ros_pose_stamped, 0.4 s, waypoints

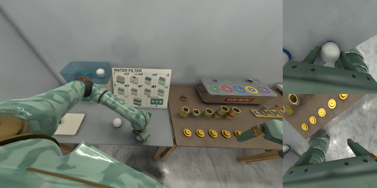R 385 -318 270, 0 0 -100, 0 -100 0, 110. L 318 119 33, 0 -1 -100, -45 -89 0, 69. Base. Head 24 48. Camera 136 32 638, 61 27 -74, 41 -91 0
right_pose: {position: {x: 0.3848, y: -0.3179, z: 0.2704}, orientation: {x: 1.000, y: 0.000, z: 0.000, w: 0.000}}
right_gripper: {position: 0.1100}
left_pose: {position: {x: 0.3178, y: 0.1190, z: 0.0330}, orientation: {x: 0.973, y: -0.230, z: 0.003, w: 0.002}}
left_gripper: {position: 0.0686}
base: {forward: 0.0000, left: 0.0000, turn_left: 0.000}
head: {pan: 0.417, tilt: 0.837}

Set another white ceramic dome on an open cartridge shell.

right_pose: {position: {x: 0.3848, y: -0.3177, z: 0.2704}, orientation: {x: 1.000, y: 0.000, z: 0.000, w: 0.000}}
left_pose: {position: {x: 0.3190, y: 0.1203, z: 0.0364}, orientation: {x: 0.974, y: -0.226, z: 0.002, w: 0.002}}
left_gripper: {position: 0.0457}
base: {forward: 0.0000, left: -0.0001, turn_left: 0.000}
